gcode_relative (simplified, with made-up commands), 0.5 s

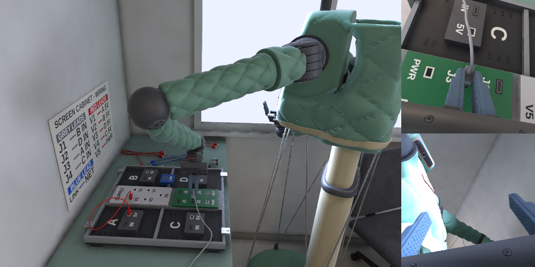R 244 -188 1178, 20 47 86, 98 -15 -14, 110. L 389 423 954, -30 62 -73, 90 44 0, 11. Base. Camera -108 1272 1664, 44 -80 -41, -87 -48 1

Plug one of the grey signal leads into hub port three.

T2 G91 G1 X-1.4 Y0.4 Z-2.4 A-1.9 B-1.1 C-0.2 S0.0
